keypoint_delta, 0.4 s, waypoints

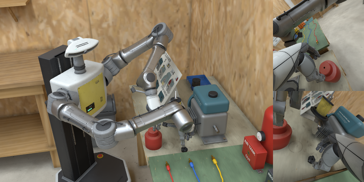R 193 975 1155, 0 100 0, 39 0 92, 43, tips 14 21 134, 25 80 135, 7 80 135, -11 44 72. L 38 903 1219, 0 100 0, -30 0 95, 66, tips 12 -10 134, 25 -92 136, 7 -92 135, -11 -43 71. Base. Camera 1045, -3 50 87, 100 5 0

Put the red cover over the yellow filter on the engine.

R500500500498500496502500504t500500500i500499500m500500500r500500500 L499549500498501504501501495t500500500i500500500m500500500r500500500 B500500500
